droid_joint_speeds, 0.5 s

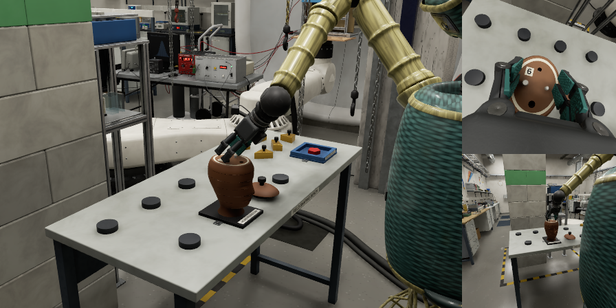R joints 145 22 41 130 75 56 117, 668 -88 220, 63 -15 -76, -23 -97 -1, 67. Torso joints 640. Base. Camera 228 1158 686, 31 -89 -34, -94 -33 1

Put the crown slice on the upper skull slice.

[0.04, 0.03, 0.01, 0.00, 0.04, -0.01, -0.07, 0.39, 0.000, 0.000, 0.000, 0.000]
